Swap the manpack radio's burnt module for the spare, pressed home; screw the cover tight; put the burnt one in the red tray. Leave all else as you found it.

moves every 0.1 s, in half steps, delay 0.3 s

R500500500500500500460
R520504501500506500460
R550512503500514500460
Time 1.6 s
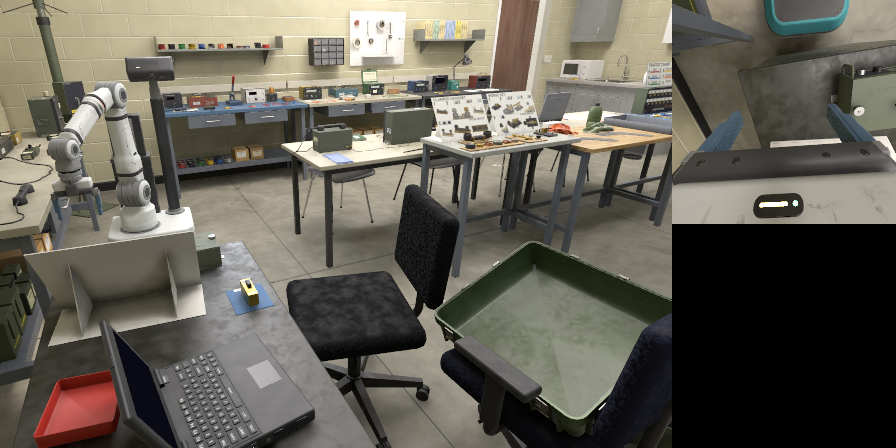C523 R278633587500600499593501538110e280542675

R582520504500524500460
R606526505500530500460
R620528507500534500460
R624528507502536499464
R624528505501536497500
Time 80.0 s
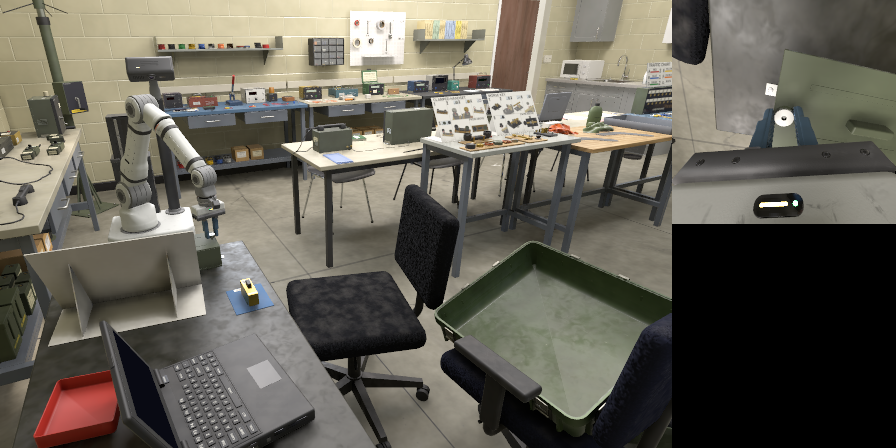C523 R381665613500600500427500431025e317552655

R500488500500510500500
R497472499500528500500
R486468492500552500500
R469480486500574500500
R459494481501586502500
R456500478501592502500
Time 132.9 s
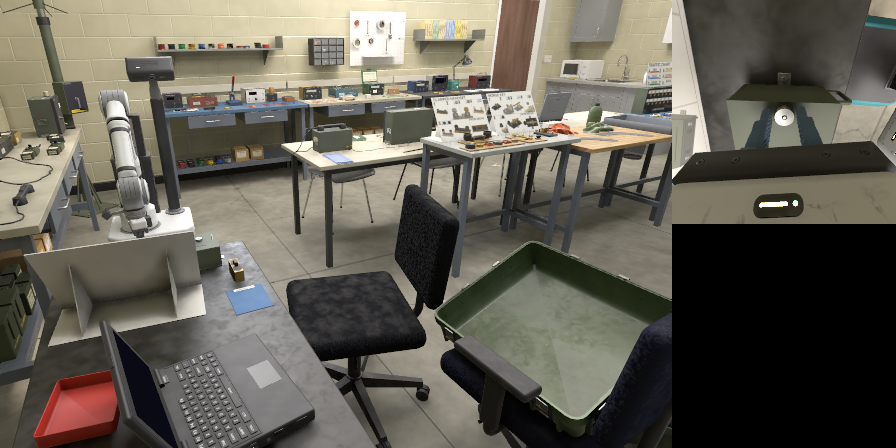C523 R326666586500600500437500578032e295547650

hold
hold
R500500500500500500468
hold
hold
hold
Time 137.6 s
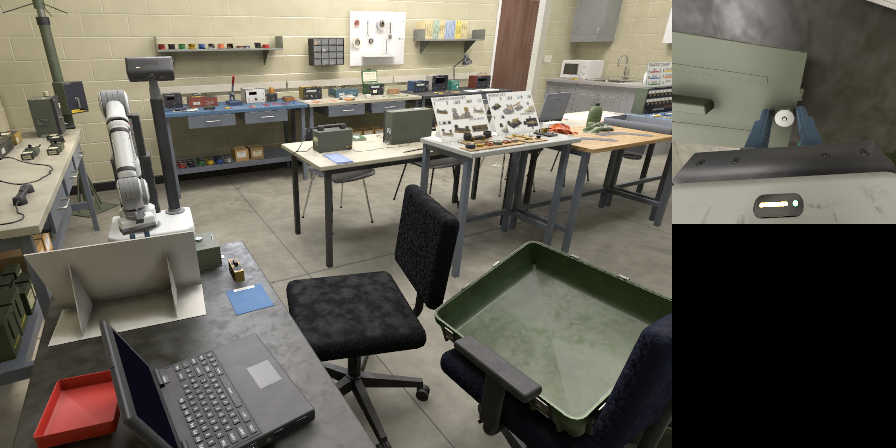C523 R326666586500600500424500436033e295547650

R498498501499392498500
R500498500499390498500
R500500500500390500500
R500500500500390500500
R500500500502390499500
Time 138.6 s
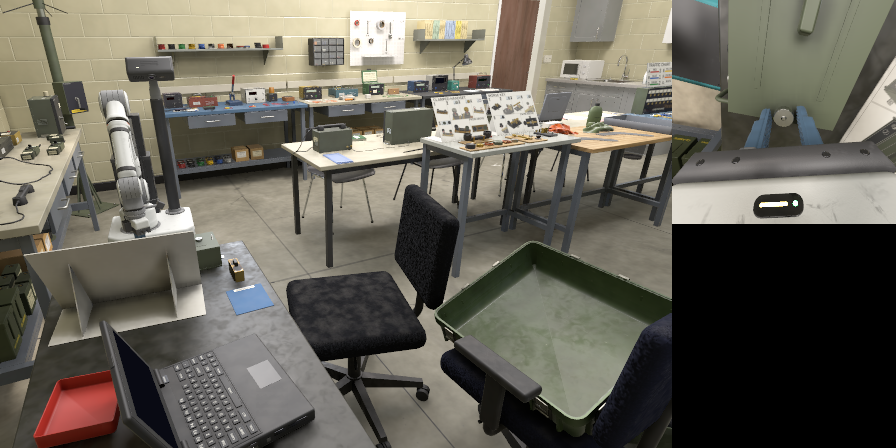C523 R326666586500600500575500434033e295547650

R500500500500392500500
R500500500500390500500
R500500500500390500500
R500500500500390500500
R500500500499390498500
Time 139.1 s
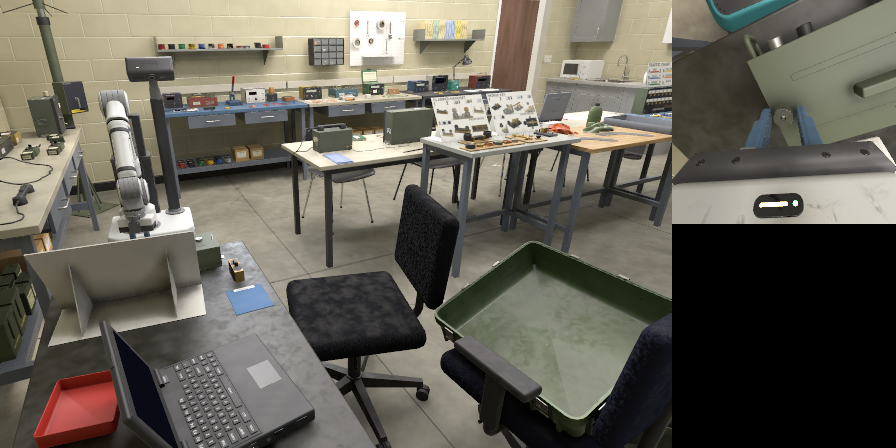C523 R326666586500600500597500526033e295547650

R500498500501390497500
R500500500502390499500
R500500500500390500500
R498500501500392500500
R498498501499392498500
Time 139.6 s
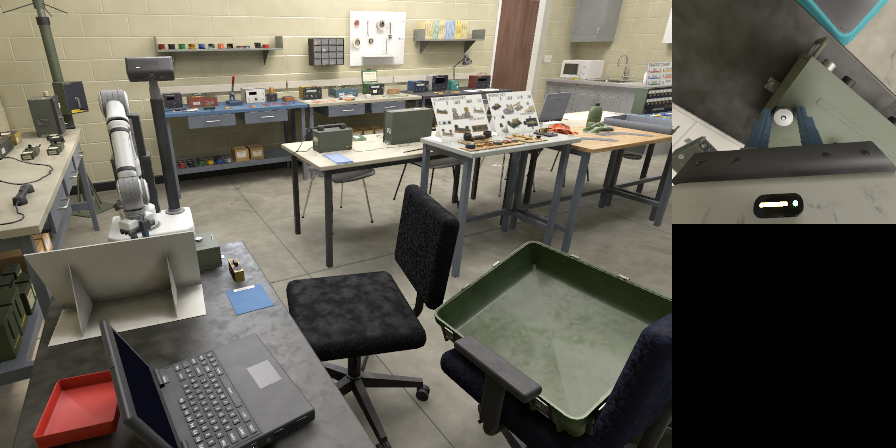C523 R326666586500600500530500595033e295547650

R500500500499390498500
R500500500500404500500
R500500500500432500500
R500500500500462500500
R500500500500484500500
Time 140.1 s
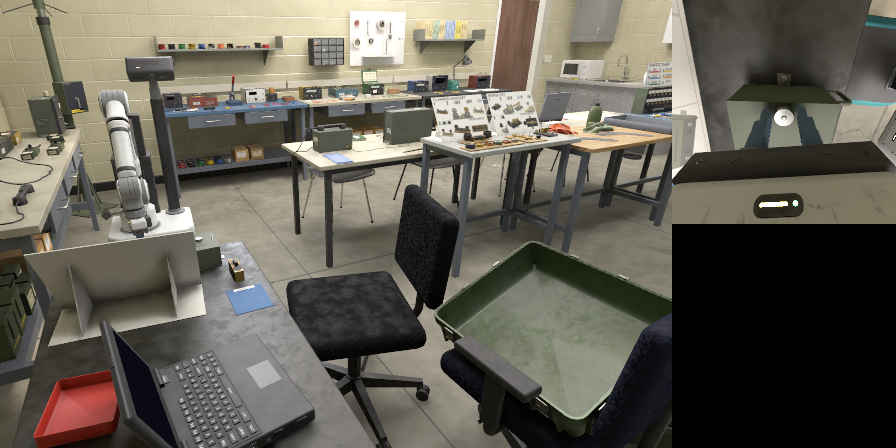C523 R326666586500600500437500578033e295547650

hold
hold
hold
R500498500500500500468
hold
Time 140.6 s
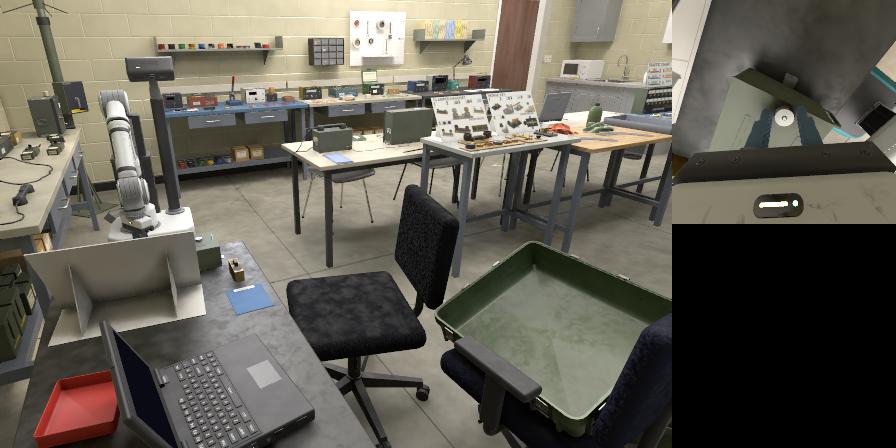C523 R326666586500600500415500552033e295547650

hold
hold
R500500500500510500500
R500500500500524500500
R500502500500550500500
R500502500500582500500
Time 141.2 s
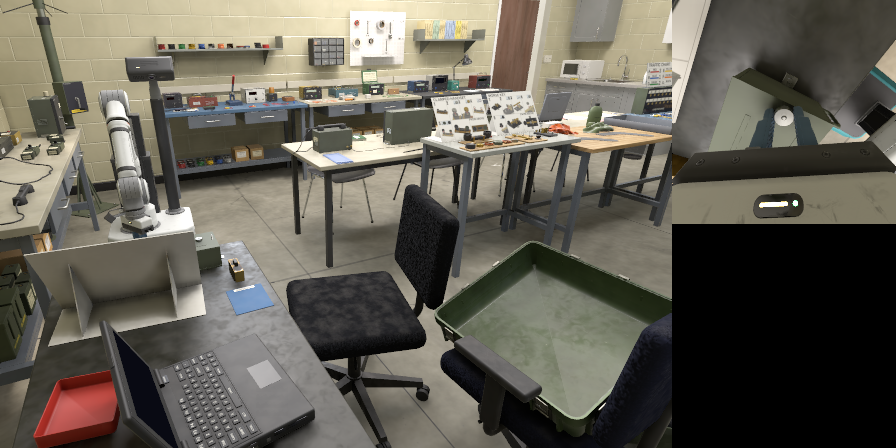C523 R326666586500600500415500552025e295547650

R500502500500602500500
R500502500498610501500
R500500500499610503500
R500500500501610502500
R500500500500610500500
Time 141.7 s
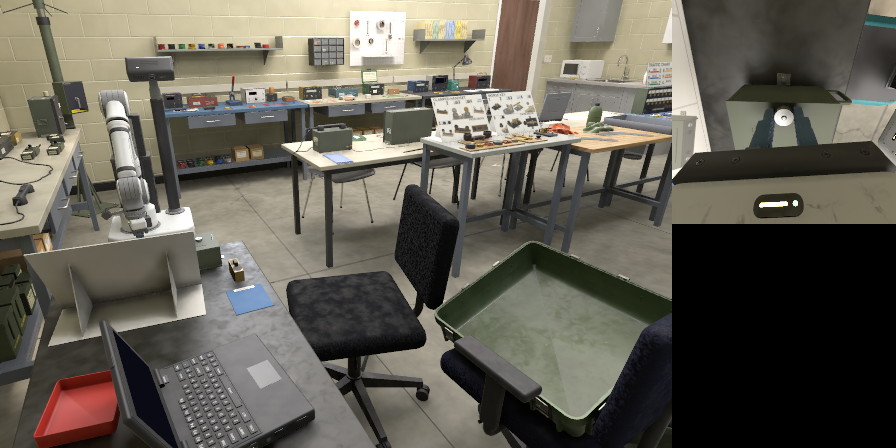C523 R326666586500600500454500589025e295547650

R501500502500610500500
R501500502500610500500
R501500502501610502500
R501500502501610502500
R501500502501610502500
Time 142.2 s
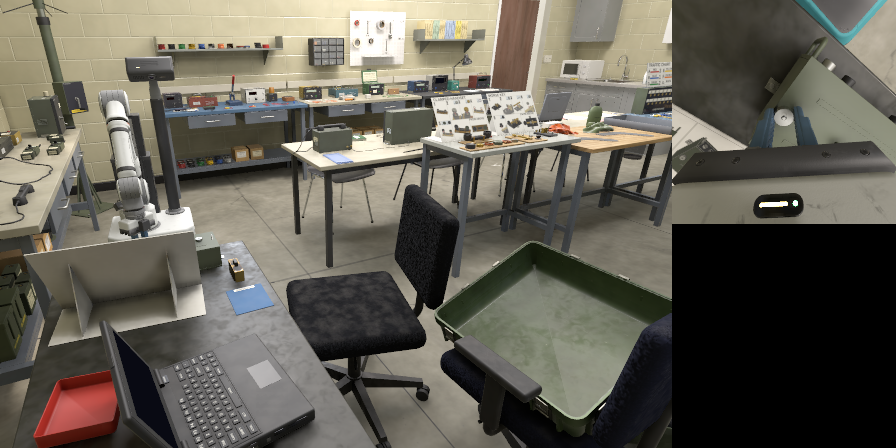C523 R326666586500600500550500587025e295547650

R501500502499610503500
R501500502499608503500
R501500502500608500500
R501500502500610500500
R501500502500610500500
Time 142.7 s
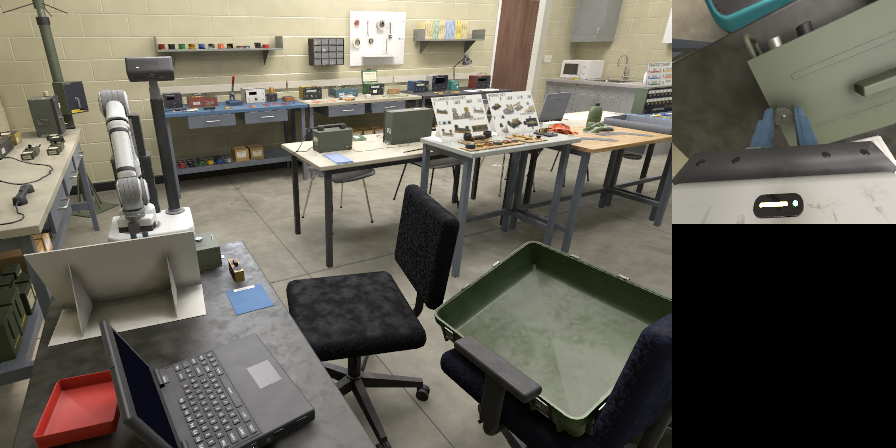C523 R326666586500600500600500506025e295547650

R503500501500610500500
R503500501501610502500
R503500501501610502500
R503500501500610500500
R503500501500610500500
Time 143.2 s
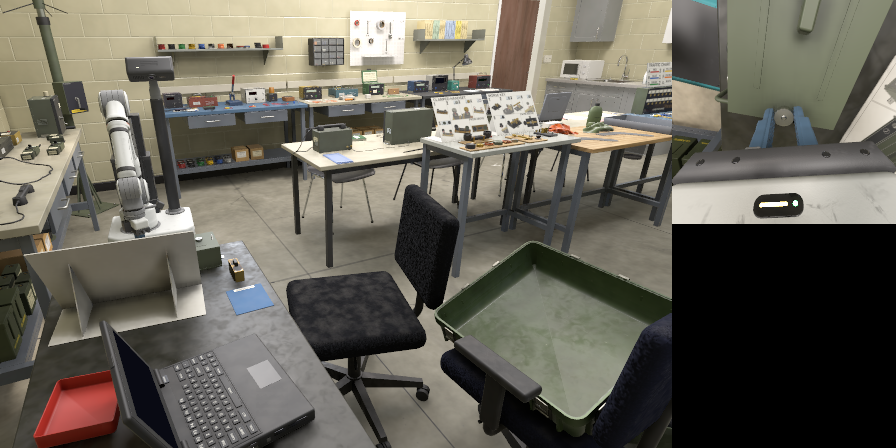C523 R326666586500600500560500420025e295547650

R503500501500610500500
R503500501500610500500
R503500501500594500500
R503500501500568500500
R502500499498540501500
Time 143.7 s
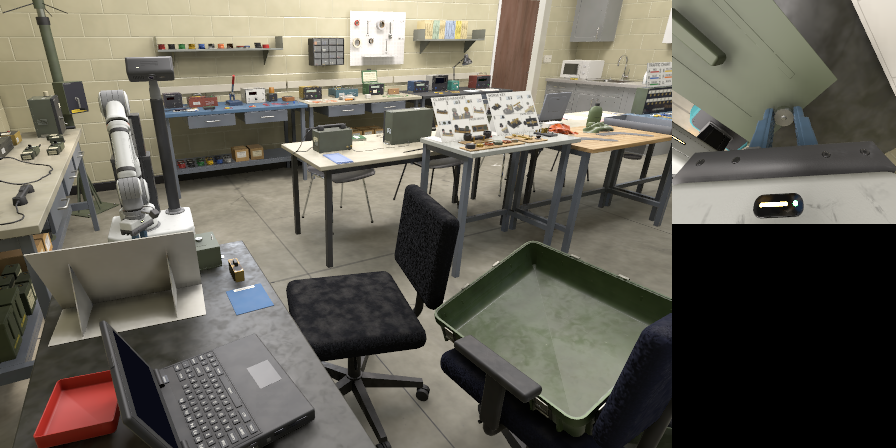C523 R326666586500600500465500406025e295547650

hold
R502500499500504500500
hold
hold
R502500499500498500515
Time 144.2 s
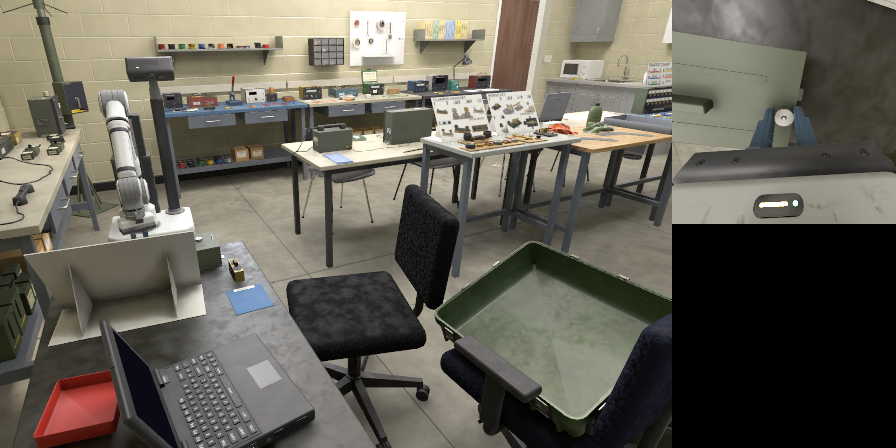C523 R326666586500600500422500437025e295547650

R502500499500498500508
hold
hold
R500498500500492500500
R500500500500476500500
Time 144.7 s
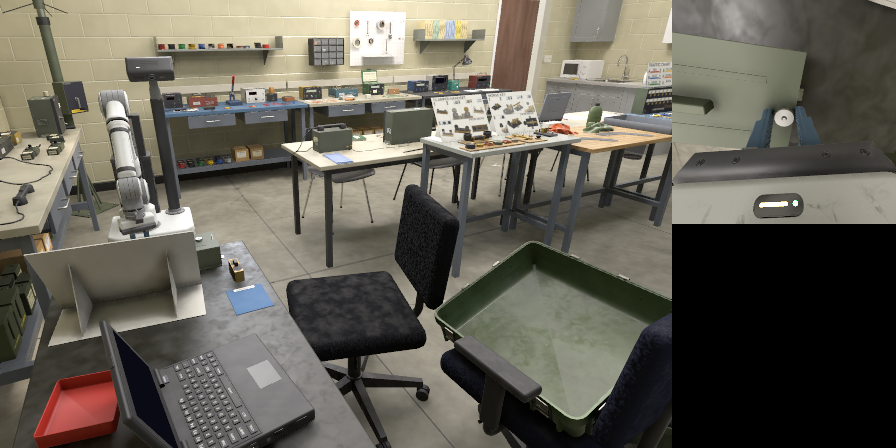C523 R326666586500600500422500437033e295547650

R500500500500448500500
R501500502500418500500
R500498500500398500500
R498500501499392498500
R500500500501392497500
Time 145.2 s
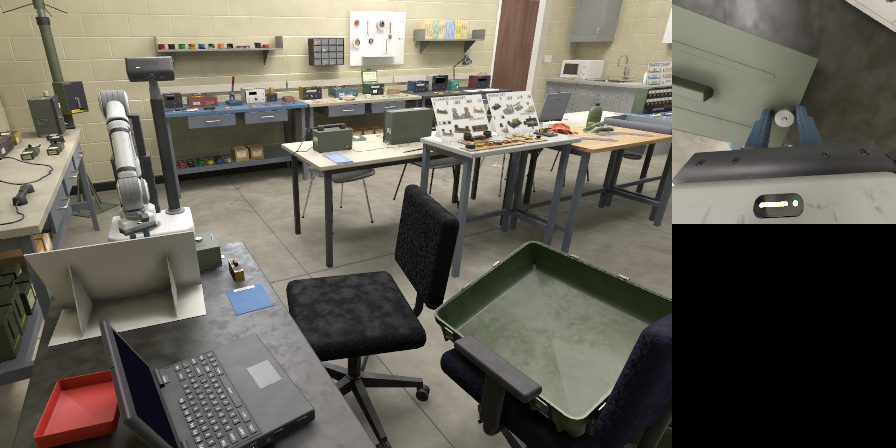C523 R326666586500600500441500419033e295547650

R500500500502392499500
R500500500500390500500
R500500500500390500500
R500498500499390498500
R500500500502390499500
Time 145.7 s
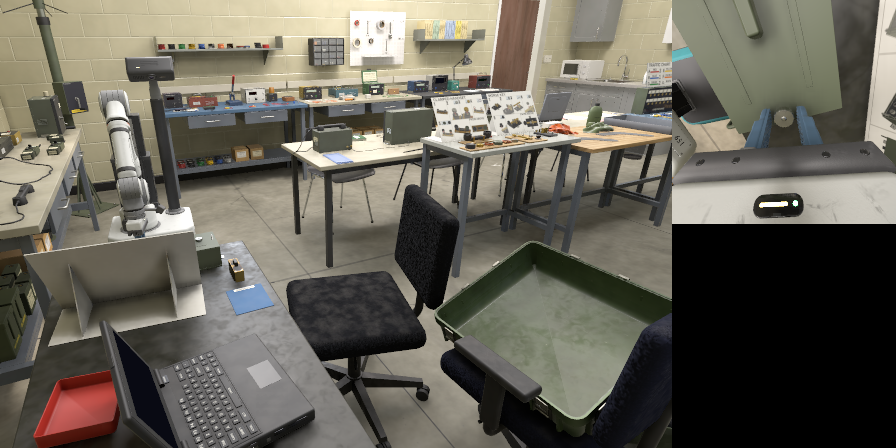C523 R326666586500600500534500406033e295547650

R498500501502392499500
R500500500500392500500
R500500500499390498500
R500500500499390498500
R500500500500392500500
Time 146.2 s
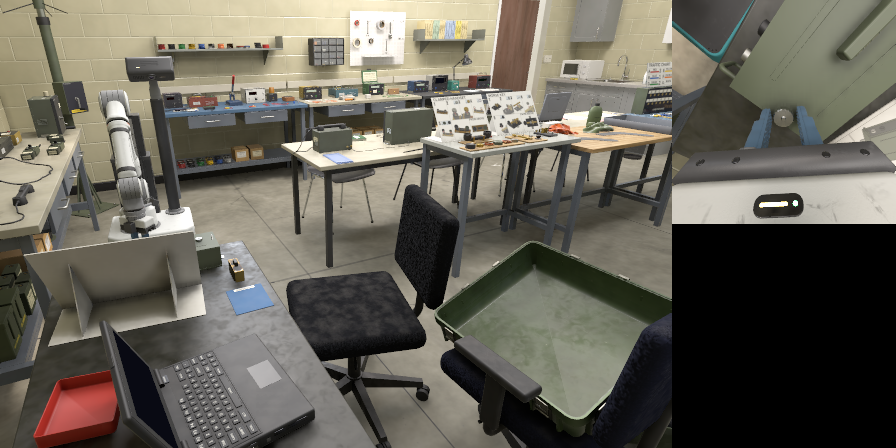C523 R326666586500600500597500476033e295547650

R500498500500392500500
R500498500502390499500
R500500500502390499500
R500500500500390500500
R500500500499390498500
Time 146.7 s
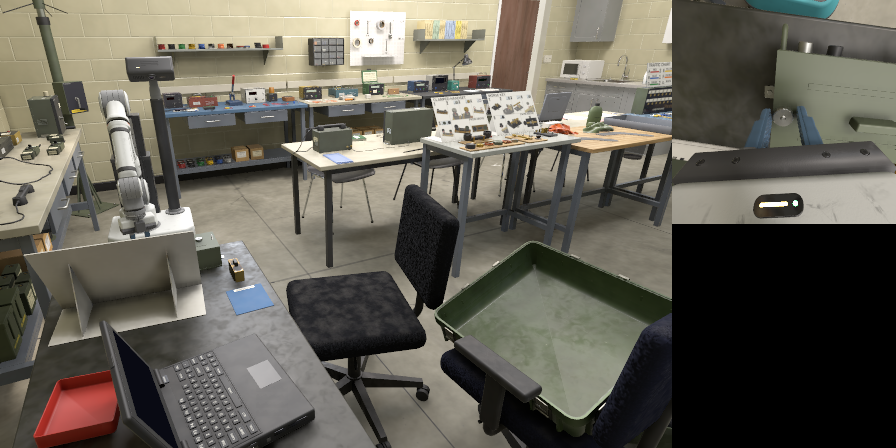C523 R326666586500600500573500568033e295547650

R500500500499392498500
R500500500500392500500
R500500500500390500500
R500500500500390500500
R500500500499392498500
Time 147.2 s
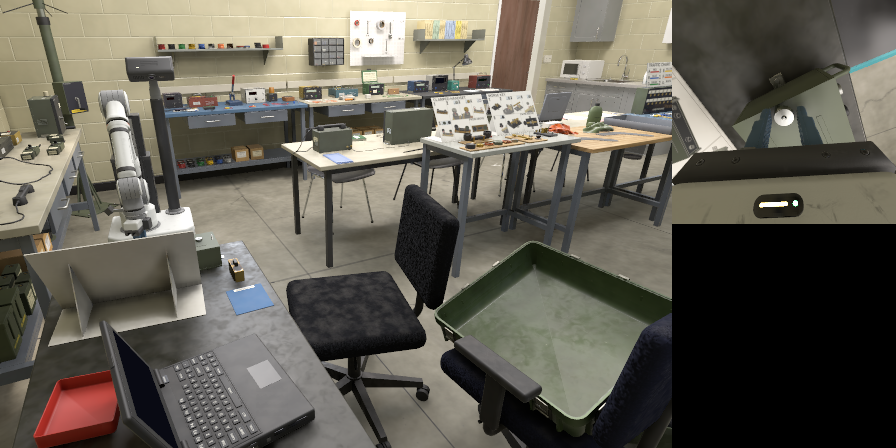C523 R326666586500600500483500599033e295547650

R501498502499392498500
R498498501500390500500
R500500500500390500500
R500500500502406499500
R500500500502432499500
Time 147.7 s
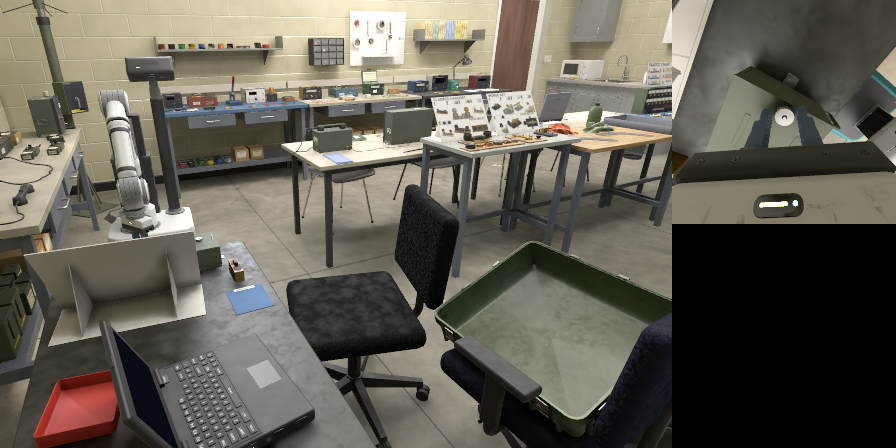C523 R326666586500600500408500540033e295547650

R500500500500460500500
R500500500
hold
hold
R500500500500500500468
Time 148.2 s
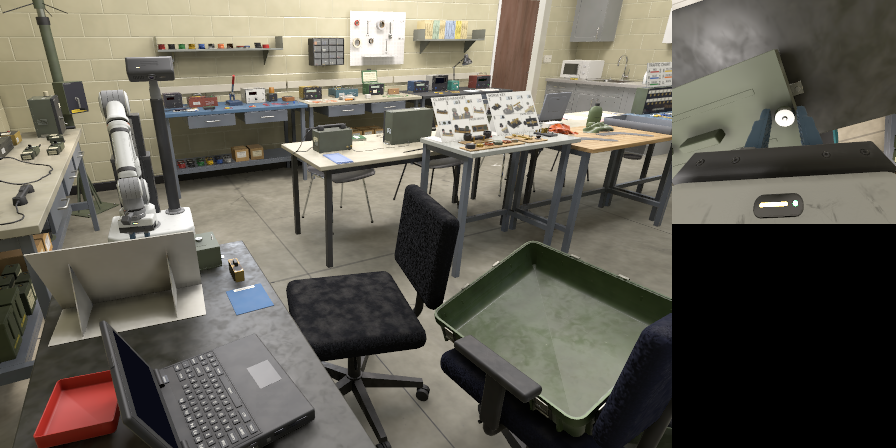C523 R326666586500600500403500478033e295547650

hold
hold
hold
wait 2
R503500501500502500500
R503500501500516500500
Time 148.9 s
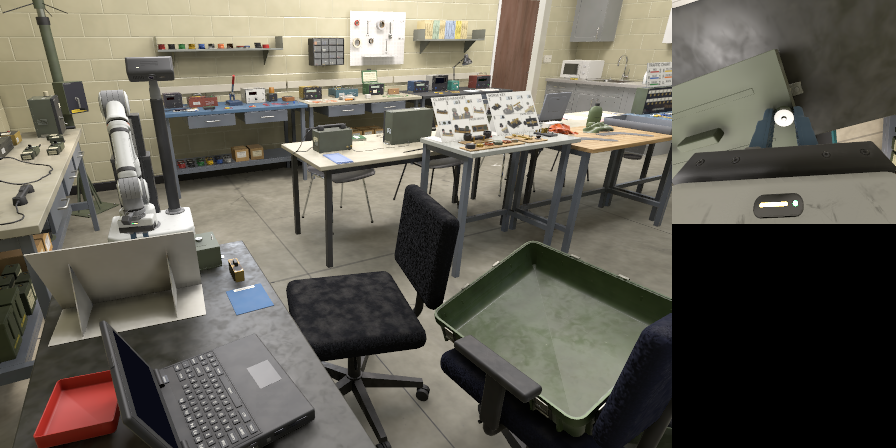C523 R326666586500600500403500477025e295547650

R503500501500536500500
R503500501500568500500
R503500501500596500500
R503500501500610500500
R503500501500612500500
R501500502499612503500
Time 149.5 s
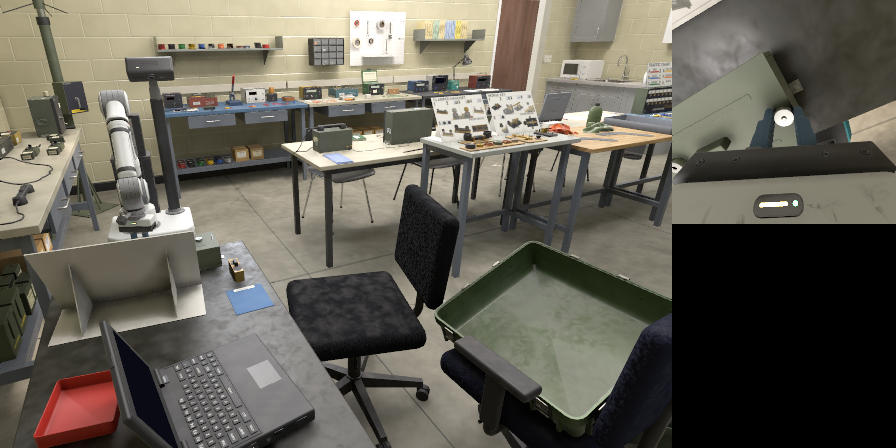C523 R326666586500600500400500503024e295547650

R501500502499612503500
R501500502501612502500
R501500502500612500500
R501500502500612500500
R501500502500612500500
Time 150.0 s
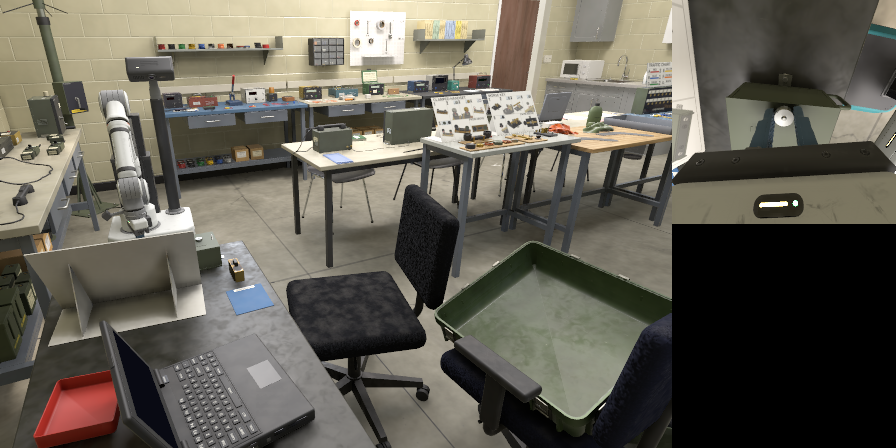C523 R326666586500600500448500585024e295547650

R501500502501612502500
R501500502501612502500
R501500502501612502500
R501500502500612500500
R501500502500612500500
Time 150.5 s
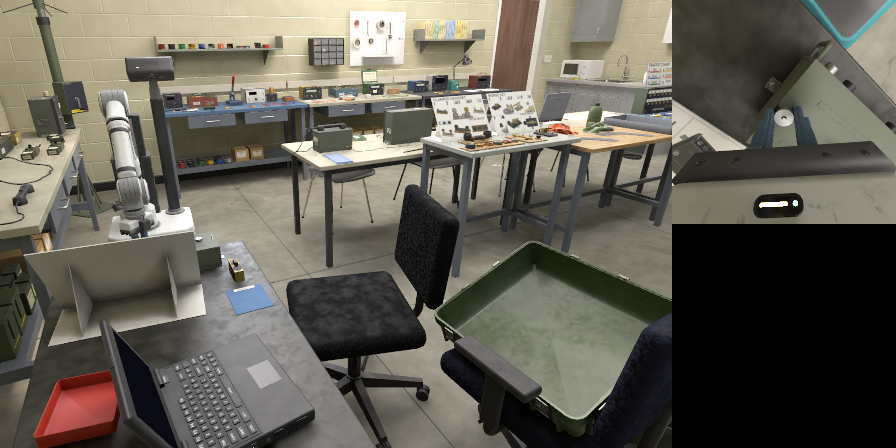C523 R326666586500600500544500590024e295547650

R501500502501612502500
R501500502501612502500
R501500502501612502500
R501500502501612502500
R501500502501612502500
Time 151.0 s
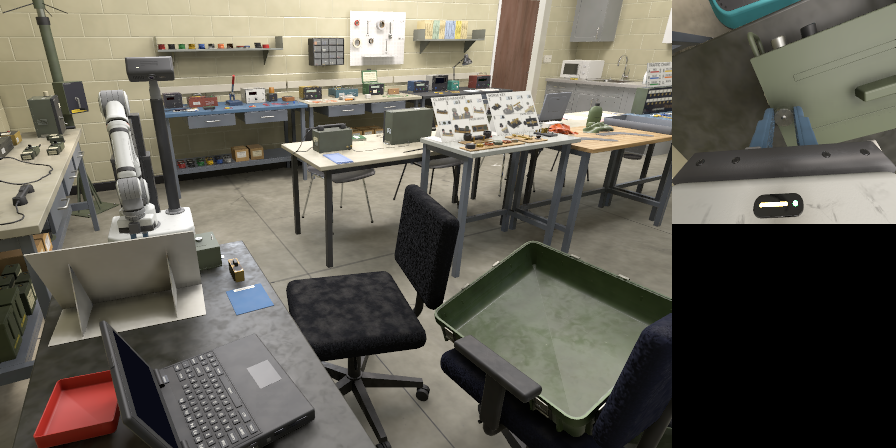C523 R326666586500600500599500511024e295547650

R501500502501612502500
R501500502501610502500
R503500501501596502500
R503498501501578502500
R501500502501562502500
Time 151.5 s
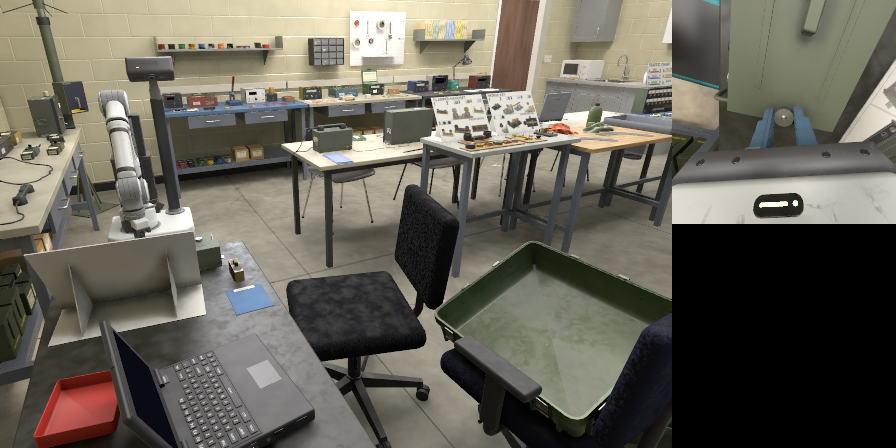C523 R326666586501600500563499422024e294547650

R500500500500550500500
R498500501500540500500
R498500501500530500500
R500498500500516500500
hold
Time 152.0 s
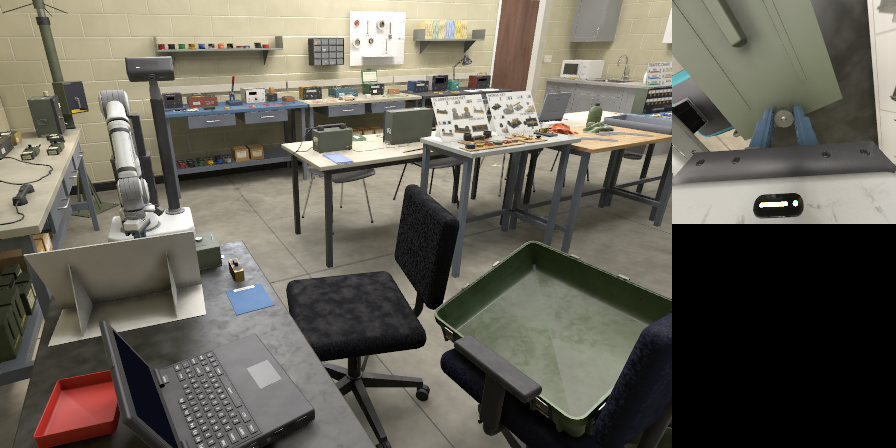C523 R326666586500600500502500400025e295547650

hold
hold
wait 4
R501498502500514500500
R501498502500526500500
R500498500500532500500
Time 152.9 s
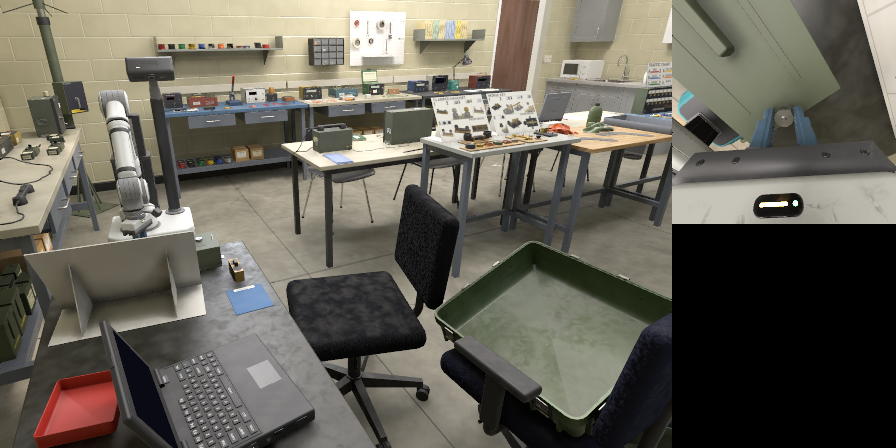C523 R326666586500600500489500401025e295547650

R500498500500534500500
R501498502501534502500
R501498502501532502500
R499498503500522500500
hold
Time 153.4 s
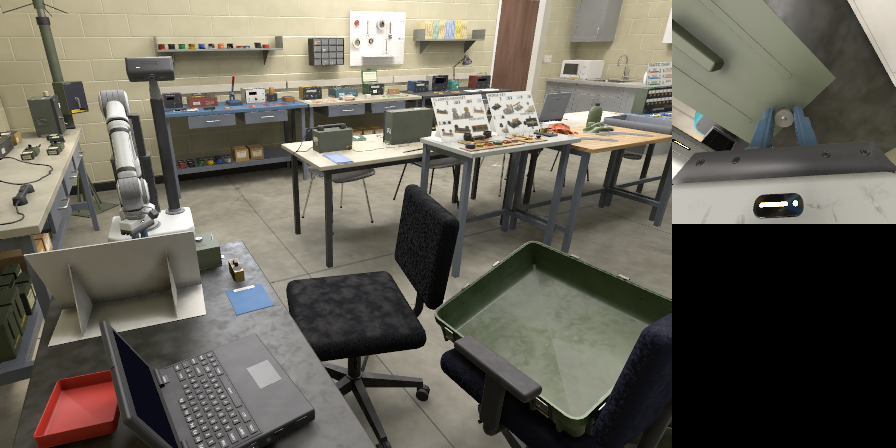C523 R326666586500600500467500406025e295547650

R499498503
hold
R499498503502504499500
R499498503502514499500
R499498503501526502500
R499498503501532502500
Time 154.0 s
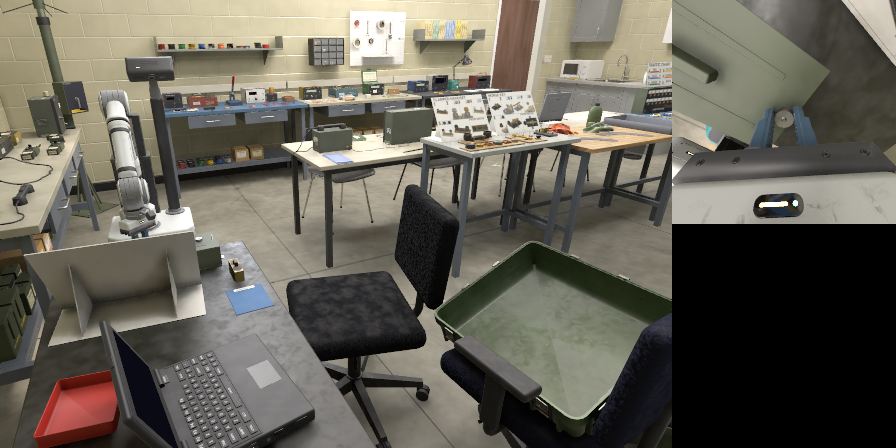C523 R326666586500600499456499410025e295547650

R501498502500534500500
R499498503500534500500
R499498503500532500500
R501498502502520499500
R501498502
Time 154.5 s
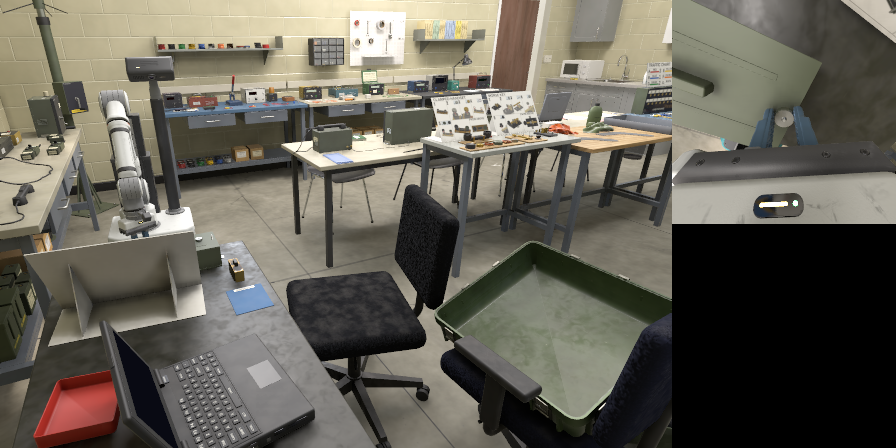C523 R326666586500600500439500421025e295547650

hold
R501498502500502500500
hold
hold
R501498502500502500516
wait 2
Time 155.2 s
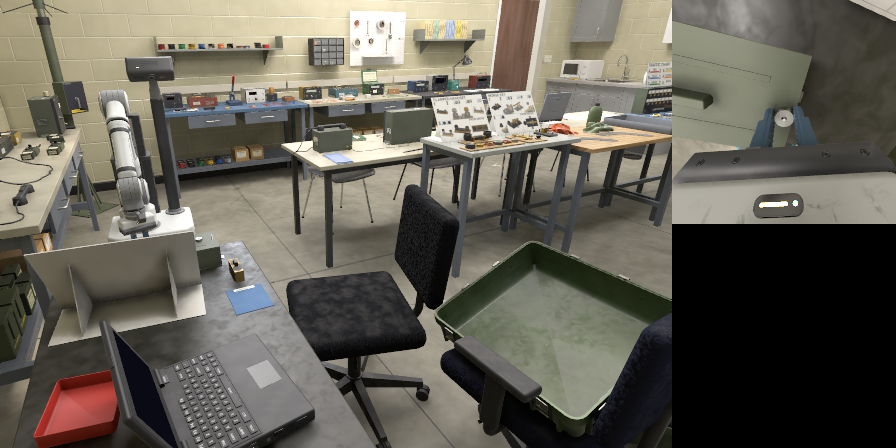C523 R326666586500600500428500431024e295547650

hold
R500496500500498500500
R500478500500488500500
R501460502500472500500
R507456506500442500500
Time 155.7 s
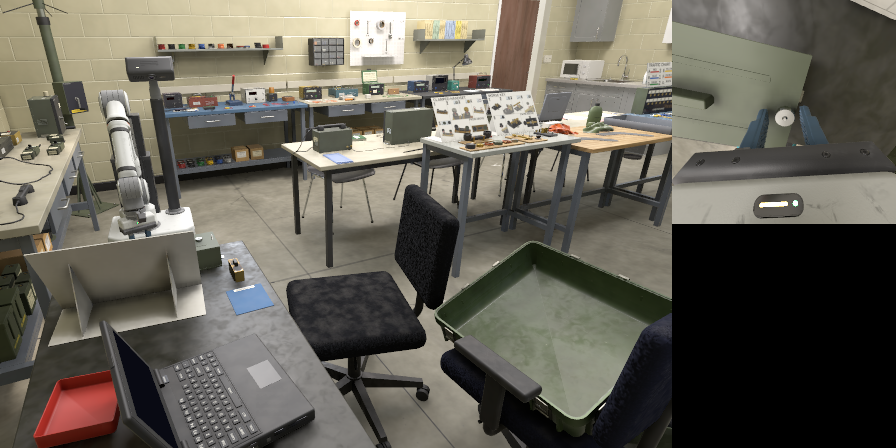C523 R326666586500600500427500431040e295547650

R518464508502412499500
R533480515502396499500
R546492521500392500500
R552500525499390498500
R553502527501390497500
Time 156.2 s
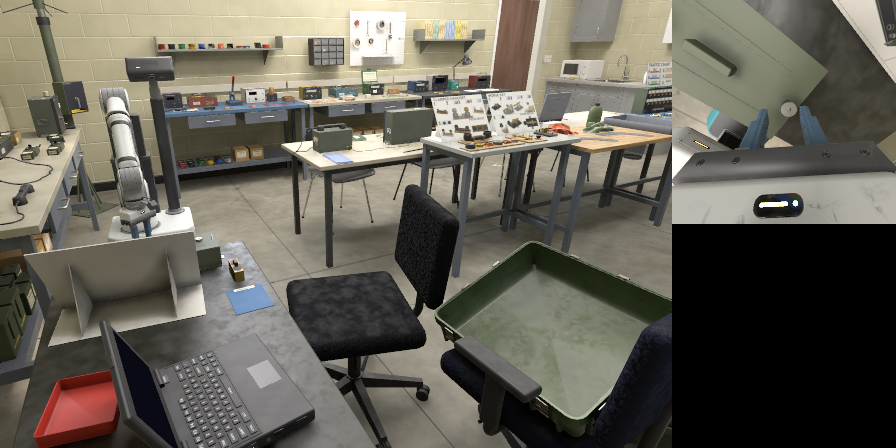C523 R329657588500600500469500405040e293545655

R552502525502390499500
R554500525502390499500
R554500525502390499500
R553500527501390497500
R553502527501390497500
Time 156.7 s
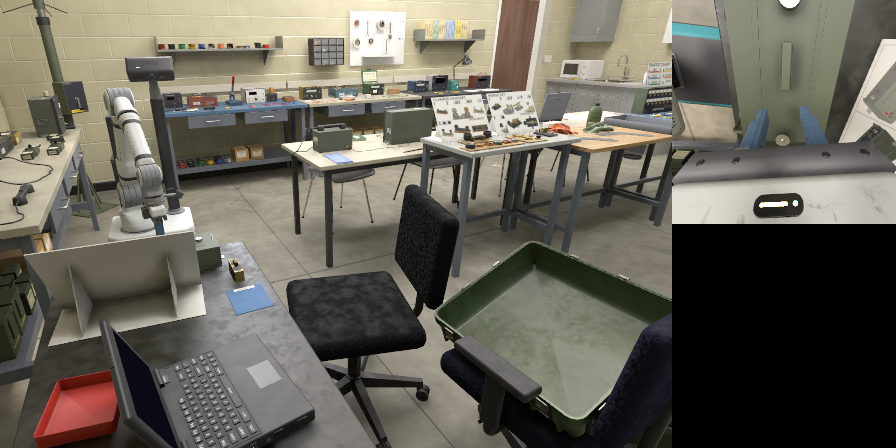C523 R343657594500600500563500422040e297546656

R553502527499390498500
R552500525500390500500
R552500525502390499500
R552502525502392499500
R551502524502396499500
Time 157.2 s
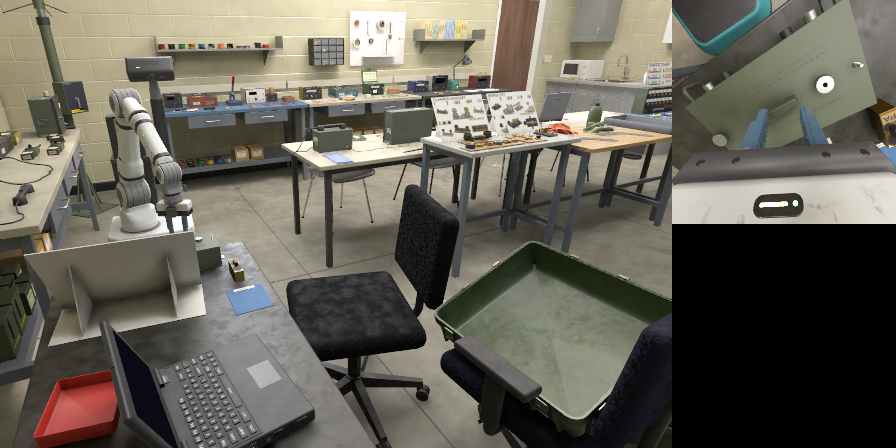C523 R357658601500600499599500511040e302547657

R542500521499412498500
R532500516499432498500
R516500509500462500500
hold
R500500500
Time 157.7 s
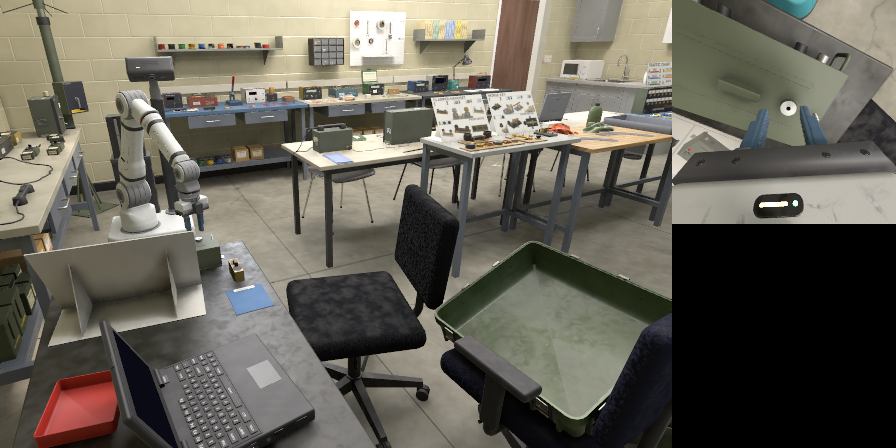C523 R369658607500600500554500584040e308548657

hold
hold
hold
hold
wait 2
R497518499
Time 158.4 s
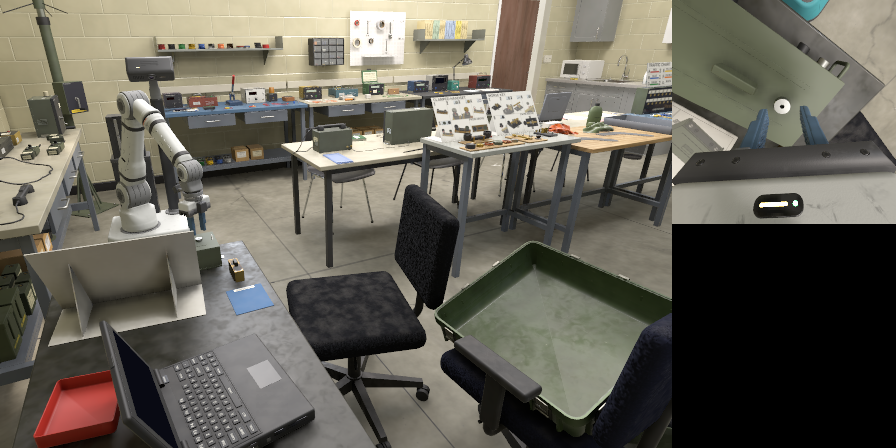C523 R371658608500600500545500589040e309548657

R497536497
R497542497
R497534499
R500518500
R500506500
hold
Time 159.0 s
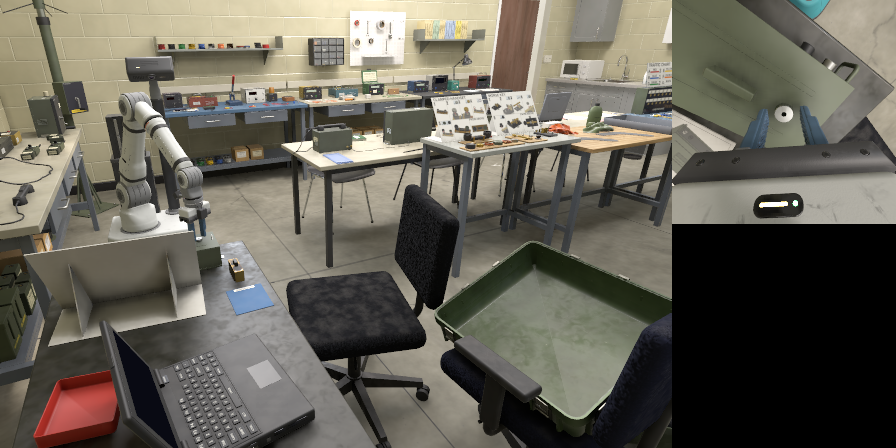C523 R370665608500600500545500589040e311550655

R500500500
R500500500502500499460
hold
R500500500500500500500
hold
hold
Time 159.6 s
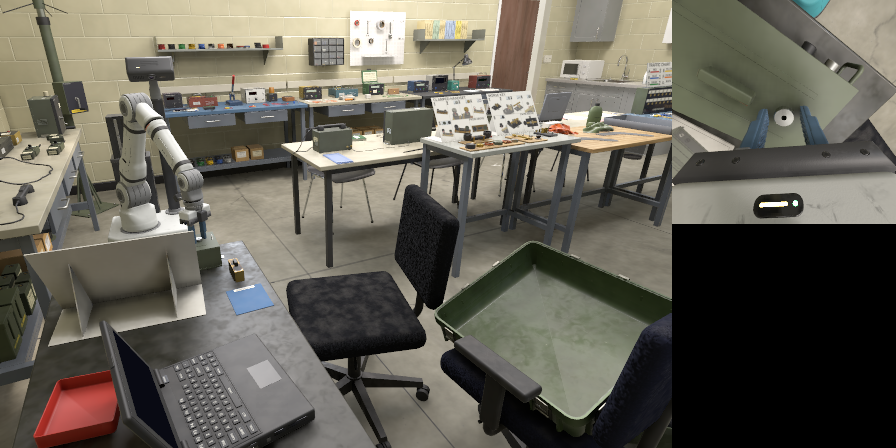C523 R370666608500600500545500589040e312550654

hold
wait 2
R500486500
R500474500
R500468500
R500470500
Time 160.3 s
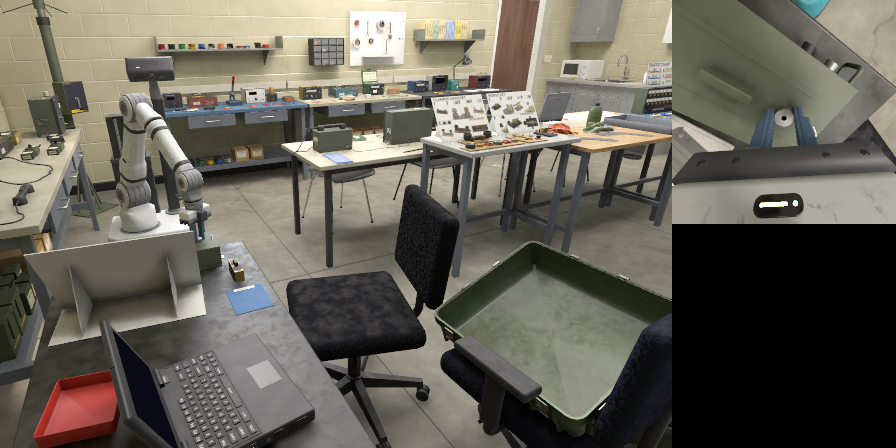C523 R370666608500600500545500589025e312550654

R500482500
hold
R500500500
hold
R503498503
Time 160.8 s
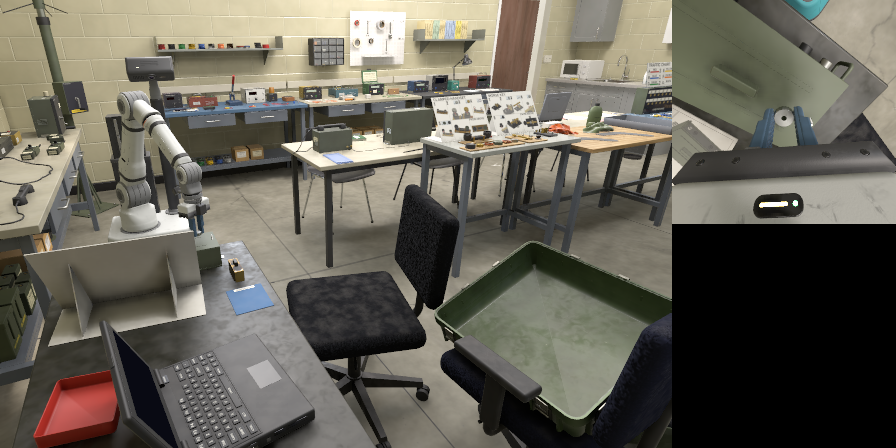C523 R370660608500600500545500589025e310549656

R521498511
R542498521
R550500524
R545502524
R529506515
R511512507
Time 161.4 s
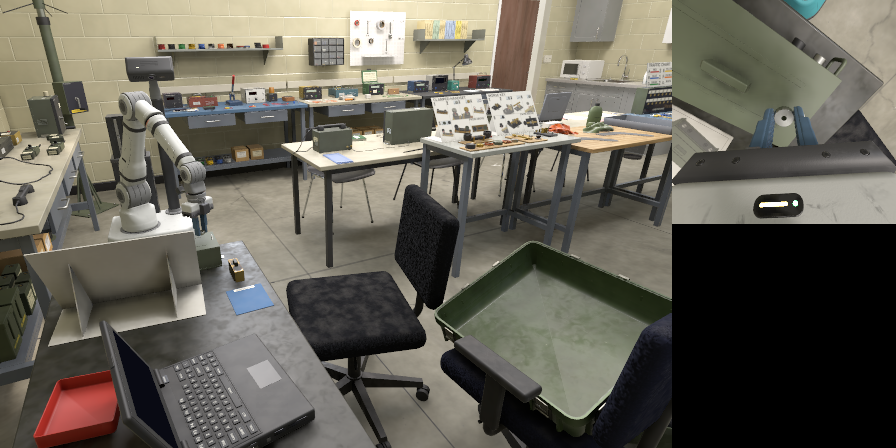C523 R374659610500600500545500589025e312549656

R503516501
R500518500
R500520500
R498520501
R500512500
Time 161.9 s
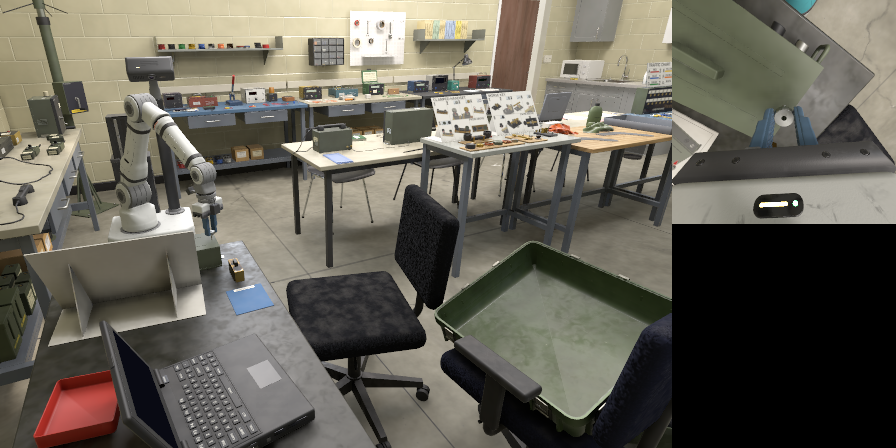C523 R381662613500600500545500589025e316551656

hold
hold
R500504500500500500515
R500504500500500500507
hold
hold
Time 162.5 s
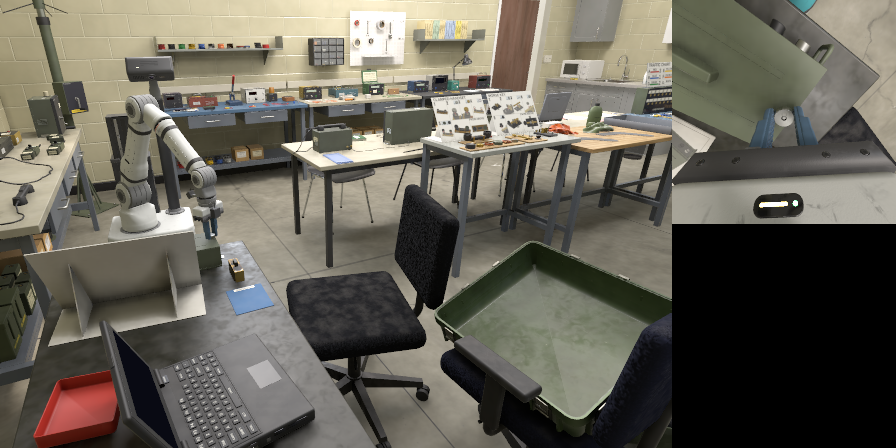C523 R381665613500600500545500589025e317552655

hold
hold
R500498500500490500500
R500496500500476500500
R500496500500450500500
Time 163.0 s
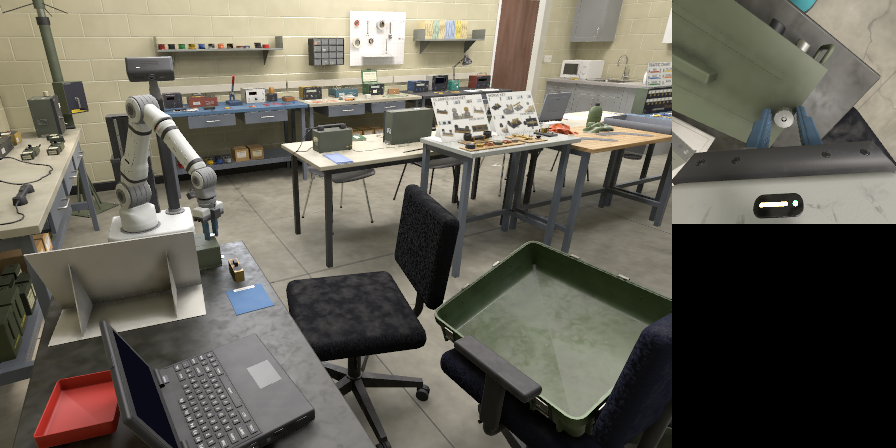C523 R381666613500600500545500589032e318552654

R500498500500418500500
R500500500499396498500
R500500500501390497500
R500498500502390499500
R500500500500390500500
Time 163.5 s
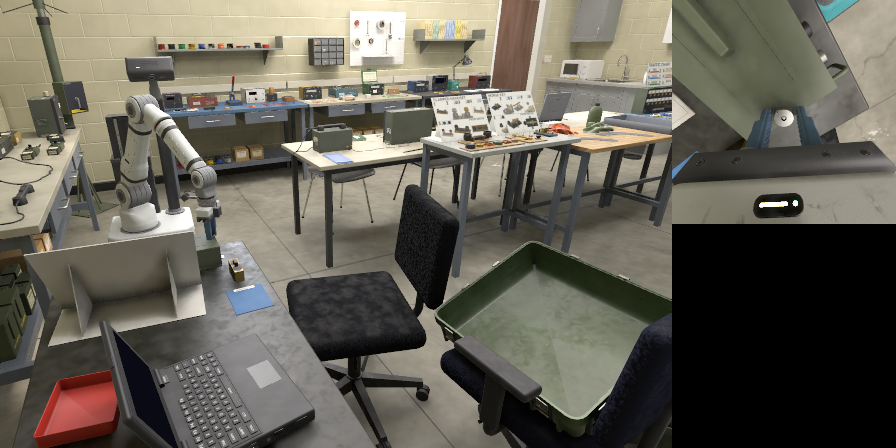C523 R381665613500600500501500600032e318552655

R500500500500390500500
R500500500500390500500
R500500500500390500500
R500500500502390499500
R500498500502404499500
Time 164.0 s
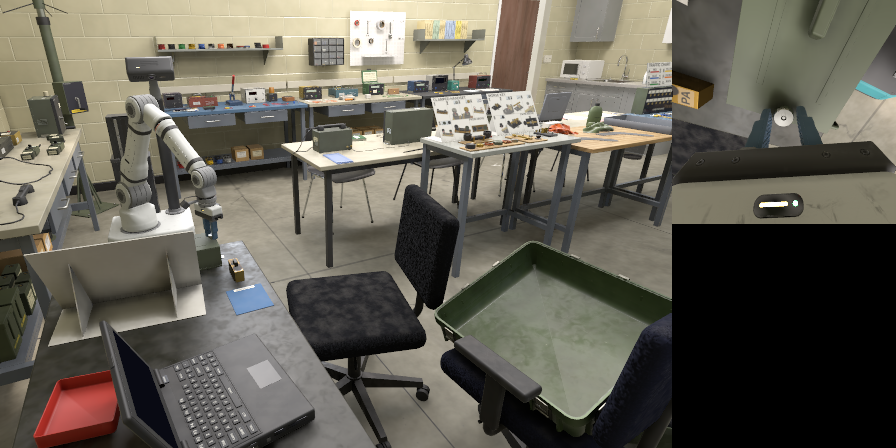C523 R381665613500600500417500555032e317552655

R500500500500432500500
R500500500499460498500
hold
R499498498500496500500
hold
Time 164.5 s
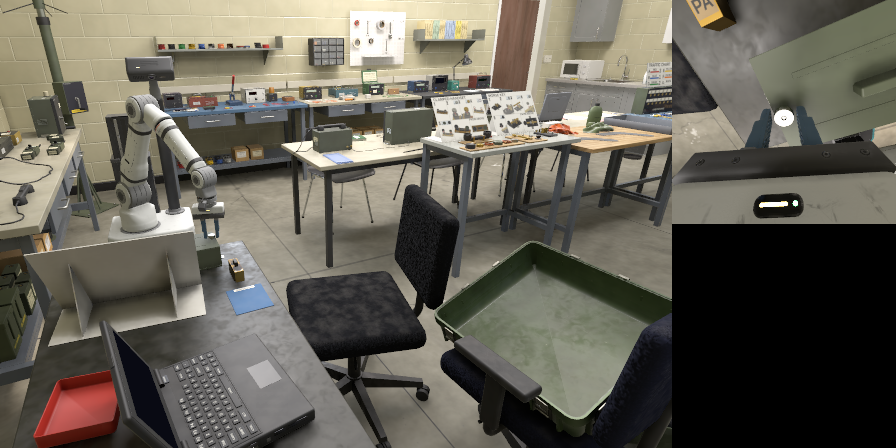C523 R381665613500600500402500478032e318552655

hold
R500500500500500500468
hold
hold
hold
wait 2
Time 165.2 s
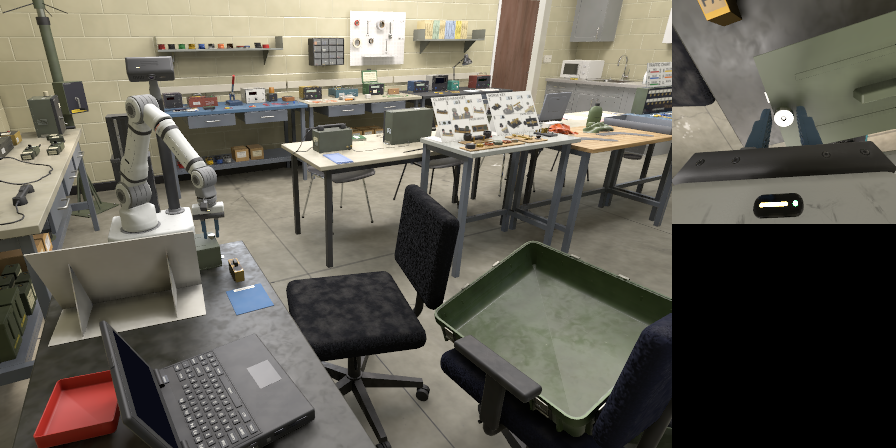C523 R381665613500600500403500474031e317552655

R498500501500510500500
R498500501500526500500
R498502501500550500500
R498502501500580500500
R500502500500600500500
